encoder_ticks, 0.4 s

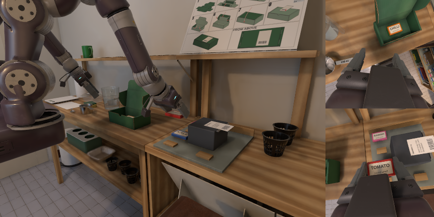R joints 29 10 39 108 -48 -27 23, 487 -336 924, 70 0 -71, 1 -100 1, 74. L joints 4 -18 52 112 75 19 -104, 414 142 958, 48 -28 -83, -51 -86 0, 80. Torso joints 663. Base. Camera -69 -756 1134, 72 64 -27, 66 -75 -3
2373,2167,2490,3281,1501,1742,2312,74,2089,1842,2641,3325,2906,2261,863,80,663,0,0,2048

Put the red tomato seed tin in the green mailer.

2098,2018,2633,3315,1956,1765,2094,69,2090,1841,2642,3324,2906,2262,862,80,663,0,0,2048
